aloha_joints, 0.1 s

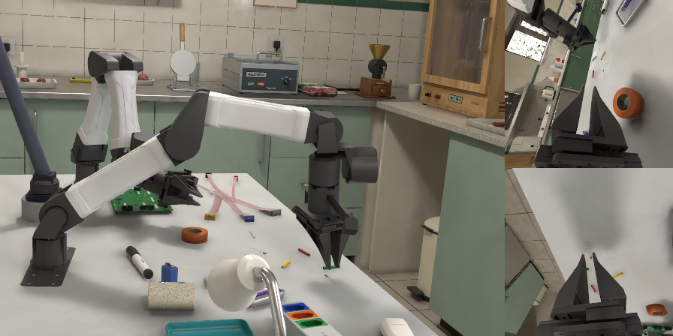R joints -5 56 41 79 82 -111, 579 -364 839, 8 13 -99, -96 -27 -12, 14. L joints 63 28 136 -64 119 108, 333 -136 889, 82 -55 -16, -25 -10 -96, 15. Camera 262 -1534 1277, 13 97 -22, 99 -12 6
[1.101, 0.491, 2.368, -1.110, 2.074, 1.883, 0.20, -0.088, 0.973, 0.710, 1.384, 1.436, -1.932, 0.19]

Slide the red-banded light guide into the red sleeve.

[1.101, 0.491, 2.368, -1.110, 2.074, 1.883, 0.20, -0.084, 0.982, 0.735, 1.355, 1.440, -1.919, 0.19]
